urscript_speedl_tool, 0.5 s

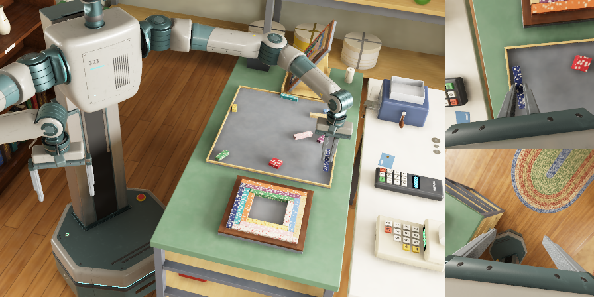R -397 1070 1054, -1 100 0, -98 0 -20, 128. L 454 1288 1500, 0 100 0, -98 0 20, 18. Base. Camera 1341, 3 64 77, 100 -4 0

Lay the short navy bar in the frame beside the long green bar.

speedl(in_tool([0.000, 0.001, 0.000, 0.00, 0.00, 0.00]), a=5) # right
rq_move(0) # right
speedl(in_tool([0.109, 0.049, -0.061, 0.00, -0.12, -0.56]), a=5) # left
rq_move(254) # left
set_base([0.000, 0.000, 0.000])
